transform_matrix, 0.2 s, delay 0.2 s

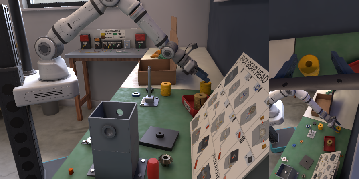R 753 -359 94, 67 -44 -60, -54 -84 1, 76. Camera 67 -1211 421, 32 88 -34, 93 -36 -4
matrix: 0.508 -0.544 0.668 0.753 -0.324 -0.839 -0.437 -0.359 0.798 0.006 -0.602 0.094; gripper: 0.076

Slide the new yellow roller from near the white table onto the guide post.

matrix: 0.514 -0.526 0.678 0.766 -0.312 -0.851 -0.423 -0.349 0.799 0.006 -0.602 0.059
